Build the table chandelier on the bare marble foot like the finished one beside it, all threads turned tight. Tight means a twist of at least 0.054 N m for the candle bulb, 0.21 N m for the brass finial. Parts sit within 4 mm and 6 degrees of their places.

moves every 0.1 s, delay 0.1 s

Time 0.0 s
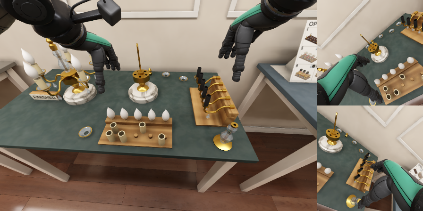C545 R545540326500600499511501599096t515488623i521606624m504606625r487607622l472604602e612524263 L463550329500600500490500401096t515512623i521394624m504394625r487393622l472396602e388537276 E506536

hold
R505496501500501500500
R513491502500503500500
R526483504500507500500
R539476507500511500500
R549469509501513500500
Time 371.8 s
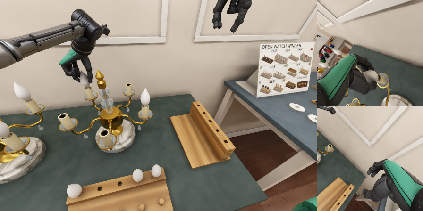C540 R551514361500600500457500590044t515517624i524576625m506576625r490540566l479539560e606510282 L425566366502600498596497471031t515476624i524431626m507430625r490460566l479461559e423525278 E486532

L500500500501539499500t501488497i499505498m500504498r500500497l501500497e456499479
L499500500501552499500t501487497i499506499m499505498r500500497l501499497
L499500499501555499500t501487497i499506499m499507498r500500497
L499500500501556498500r500500497l501500498e464509475
L499500500501556498500t500487497i499507499r500500497l500500498
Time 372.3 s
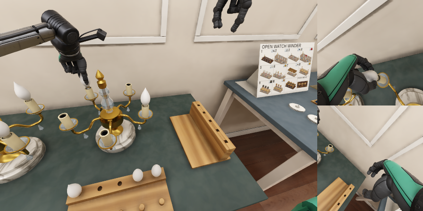C540 R551514361500600500457500590044t515517624i524576625m506576625r490540566l479539560e606510283 L426566366502600498550497413028t515474624i523432625m506431624r490460562l479460556e405526269 E486532

L499500500502555498500r500500497l500500498
L499500500502554498500
L499500501501553498500i500506498r500499497l500499498
L499500501501553498500
L500500501502540498500
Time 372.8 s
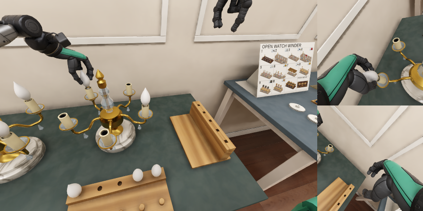C540 R551514361500600500457500590044t515517624i524576625m506576625r490540566l479539560e606510283 L425566366501600497458498409028t515475624i524433625m506432625r490459558l479460553e399533265 E486532

L500500500501520498500m501505499r499499499l500499499
L500499500500506499500
hold
Lr500499499l500500499
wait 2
L500499500500499501500t500491498i499504499m500504499
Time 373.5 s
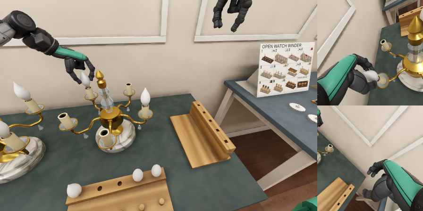C540 R551514361500600500457500590044t515517624i524576625m506576625r490540566l479539560e606510283 L425566366503600498435500424028t515475624i524432625m507432625r490458556l478459551e404534269 E486532

L499499500500494501500t500497500i500501500m500501500
L499499500500477501500t500501500i500499500m500499500e483495486
L499500500499458501500t500501500i500499500m500499500
L500500499499449501500t500501500i500498500m500498500
L501500499499446501500t500502500i500498500m500497500
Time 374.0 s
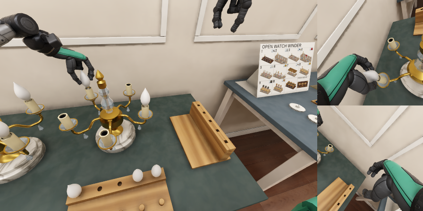C540 R551514361500600500457500590044t515517624i524576625m506576625r490540566l479539560e606510282 L425566366501600498460499408031t515477624i524431625m507431625r490457556l478459551e399532265 E486532

L501499500500445501500t500504500i500496500m500496500
L501499501500444501500e517484513
L501500500499444501500r500501502l500500503
L500499500499443501500i499499500m500499500r500502506l500501503
L501499500499443501500r500502506l501502506
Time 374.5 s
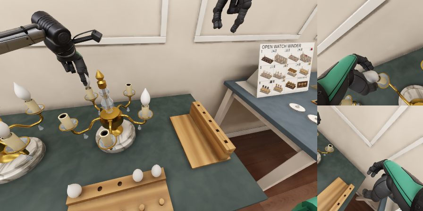C540 R551514361500600500457500590044t515517624i524576625m506576625r490540566l479539560e606510283 L425566366502600499553498415039t515480624i525426625m507426625r490458557l478459552e403526268 E486532

L501499499498445502500r500500502l501501503
L502500498498461501500r500500502l500500503
Lr500500502l500500502
L500500498499496500500
Lr500500502l501500501
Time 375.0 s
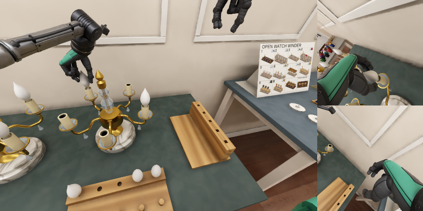C540 R551514361500600500457500590044t515517624i524576625m506576625r490540566l479539560e606510282 L425566366502600499596498473040t515481624i524426625m507426625r490459563l478460558e423525278 E486532

Lt500498500i500501500m500502500r500500502l501501502
L501501500t500495500i500505500m500505500r500500502e500496499
L501501500499502500500t500495500
L500500500500503500500t500495500i500505500m500505500
L499499499500505499500i500501500m499501500l500500499
